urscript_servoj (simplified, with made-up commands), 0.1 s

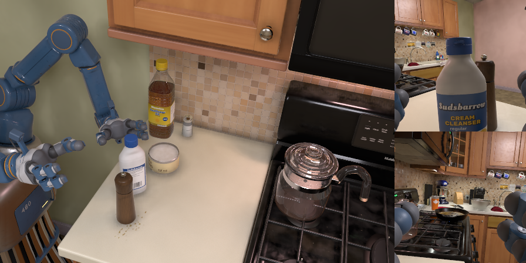R joints -70 23 -87 134 -19 -77 105, 519 -222 308, 92 10 37, 10 -99 2, 73, tips 0 -48 116, 15 48 118, -15 47 117. L joints -16 38 -30 130 -53 -102 100, 498 76 150, 64 -68 36, -73 -69 0, 103, tips 0 63 116, 16 -62 118, -15 -62 117. Torso joints 100. Camera 978 -793 931, -22 76 -61, 94 32 6
right: servoj([-1.2254, 0.4041, -1.5138, 2.3463, -0.3236, -1.3356, 1.8365])
right: rq_move(92)
right: set_thumb([0.000, -0.048, 0.116])
right: set_index([0.015, 0.048, 0.118])
right: set_middle([-0.015, 0.047, 0.117])
left: servoj([-0.2766, 0.6569, -0.5322, 2.2751, -0.9224, -1.7790, 1.7430])
left: rq_move(26)
left: set_thumb([0.000, 0.063, 0.116])
left: set_index([0.016, -0.062, 0.118])
left: set_middle([-0.015, -0.062, 0.117])
set_torso([0.100])

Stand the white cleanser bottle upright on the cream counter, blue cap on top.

right: servoj([-1.2209, 0.4055, -1.5103, 2.3465, -0.3232, -1.3374, 1.8370])
right: rq_move(90)
right: set_thumb([0.000, -0.049, 0.115])
right: set_middle([-0.015, 0.048, 0.117])
left: servoj([-0.2651, 0.5796, -0.5601, 2.3231, -0.9826, -1.7694, 1.7533])
left: rq_move(24)
left: set_thumb([0.000, 0.065, 0.116])
